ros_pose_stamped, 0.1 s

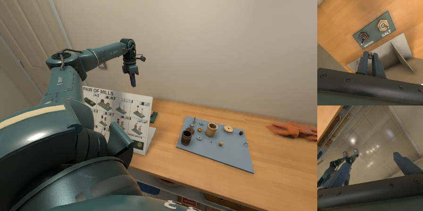R 390 -546 1254, 0 0 -100, 0 -100 0, 110. L 409 628 1128, 0 -1 -100, -26 -97 1, 11. Base. Head 47 37. Camera 89 63 1442, 55 58 -60, 73 -68 0
right_pose: {position: {x: 0.3897, y: -0.5457, z: 1.2535}, orientation: {x: -1.000, y: 0.000, z: 0.000, w: 0.000}}
right_gripper: {position: 0.1100}
left_pose: {position: {x: 0.4088, y: 0.6281, z: 1.1279}, orientation: {x: 0.991, y: -0.132, z: 0.000, w: 0.003}}
left_gripper: {position: 0.0113}
base: {forward: 0.0000, left: 0.0000, turn_left: 0.000}
head: {pan: 0.819, tilt: 0.645}

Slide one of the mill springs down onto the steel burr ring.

right_pose: {position: {x: 0.3899, y: -0.5456, z: 1.2535}, orientation: {x: -1.000, y: 0.000, z: 0.000, w: 0.000}}
left_pose: {position: {x: 0.4008, y: 0.6574, z: 1.0909}, orientation: {x: 0.991, y: -0.132, z: -0.001, w: -0.001}}
left_gripper: {position: 0.0085}
base: {forward: -0.0001, left: 0.0001, turn_left: 0.000}
head: {pan: 0.817, tilt: 0.645}
